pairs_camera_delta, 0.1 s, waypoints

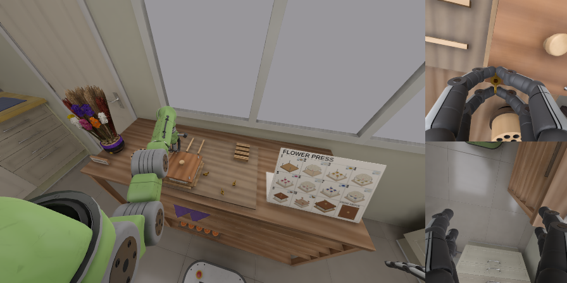R 586 446 401, 0 72 70, 3 -70 71, 126, tips 18 -74 147, 18 74 147, -18 74 147, -18 -74 147. L -227 51 870, 0 72 70, -8 69 -72, 0, tips 19 6 145, 18 -7 145, -18 -7 145, -18 6 145. Base. Camera 753, 0 -71 -70

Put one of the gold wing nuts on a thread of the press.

R: position x=+1 y=+1 z=+0 rotation rx=-0.1 ry=-0.7 rz=-0.4 index index_x=+0 index_y=+0 index_z=+0 middle middle_x=+0 middle_y=+0 middle_z=+0 ring ring_x=+0 ring_y=+0 ring_z=+0 | L: position x=+0 y=+5 z=+4 rotation rx=-0.1 ry=-0.1 rz=+0.0 thumb thumb_x=+0 thumb_y=-28 thumb_z=-19 index index_x=+0 index_y=+43 index_z=-34 middle middle_x=+0 middle_y=+42 middle_z=-35 ring ring_x=+0 ring_y=-42 ring_z=-33 | base forward=+0 left=+0 turn_left=+0.0
